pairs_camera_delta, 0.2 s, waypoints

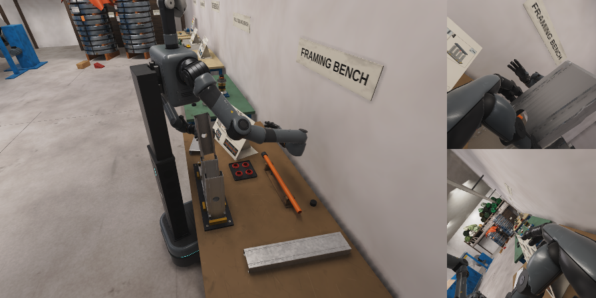R 227 -108 1286, -93 -16 33, 36 -55 75, 96, tips 17 -18 119, 30 111 121, 6 112 122, -19 112 118. L -108 -86 1343, 32 52 -79, -94 27 -20, 84, tips 18 9 123, 28 -91 125, 6 -92 125, -17 -92 121. Base. Camera 984, -3 -82 -57

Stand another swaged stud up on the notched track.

R: position x=+0 y=+0 z=+0 thumb thumb_x=+0 thumb_y=+0 thumb_z=+0 index index_x=+0 index_y=+0 index_z=+0 middle middle_x=+0 middle_y=+0 middle_z=+0 ring ring_x=+0 ring_y=-1 ring_z=+0 | L: position x=-1 y=+41 z=-18 rotation rx=-6.0 ry=+3.6 rz=+1.3 grip=-15 thumb thumb_x=+2 thumb_y=-43 thumb_z=+2 index index_x=-2 index_y=+25 index_z=-1 middle middle_x=+0 middle_y=+14 middle_z=-1 ring ring_x=+0 ring_y=+7 ring_z=+1 | base forward=+0 left=+0 turn_left=+0.0
